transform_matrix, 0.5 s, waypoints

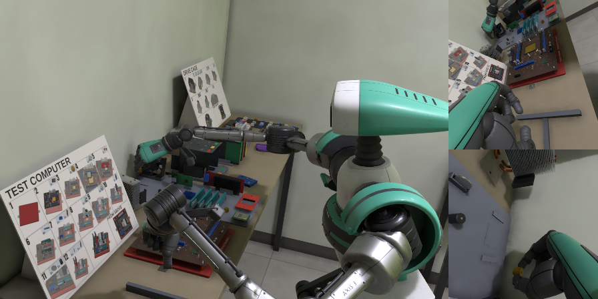R 717 -483 881, 47 -43 -77, 71 70 4, 4, tips 15 34 124, 16 60 125, 7 45 63, -10 42 56, -22 41 51. L 527 194 965, -1 0 -100, -17 98 0, 10, tips 17 -29 106, 17 -65 107, 6 -43 74, -10 -40 66, -21 -39 60. Base. Camera 434 1057 1565, -1 -94 -35, -99 -3 10
right matrix: -0.522 0.710 0.473 0.717 0.563 0.703 -0.434 -0.483 -0.640 0.040 -0.767 0.881; gripper: 0.004; thumb: 0.015 0.034 0.124; index: 0.016 0.060 0.125; middle: 0.007 0.045 0.063; ring: -0.010 0.042 0.056; little: -0.022 0.041 0.051
left matrix: -0.985 -0.174 -0.009 0.527 -0.174 0.985 -0.001 0.194 0.009 0.001 -1.000 0.965; gripper: 0.010; thumb: 0.017 -0.029 0.106; index: 0.017 -0.065 0.107; middle: 0.006 -0.043 0.074; ring: -0.010 -0.040 0.066; little: -0.021 -0.039 0.060
base: 0.000 0.000 0.000

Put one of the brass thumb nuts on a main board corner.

right matrix: -0.523 0.710 0.472 0.693 0.564 0.704 -0.433 -0.440 -0.639 0.040 -0.768 0.975; gripper: 0.000; thumb: 0.016 0.042 0.122; index: 0.017 0.052 0.122; middle: 0.007 0.045 0.062; ring: -0.010 0.043 0.056; little: -0.021 0.041 0.051
left matrix: -0.985 -0.174 -0.008 0.527 -0.174 0.985 -0.001 0.194 0.008 0.001 -1.000 0.966
base: 0.000 0.000 0.001
